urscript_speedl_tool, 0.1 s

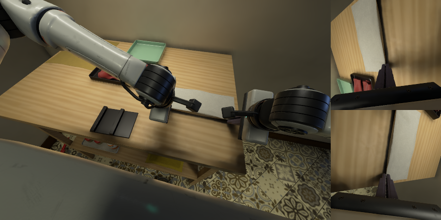R 243 397 240, 11 88 46, 21 -48 85, 3. L 11 397 298, 12 88 46, -21 47 -86, 2. Base. Head 14 54. Camera 423, 0 81 58, 100 0 0

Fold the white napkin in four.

speedl(in_tool([-0.001, -0.003, -0.012, 0.00, 0.00, 0.00]), a=5) # right
rq_move(211) # right
speedl(in_tool([0.003, 0.003, -0.019, 0.00, 0.00, 0.00]), a=5) # left
rq_move(211) # left
set_base([0.000, 0.000, 0.00])
set_head([0.00, 0.00])
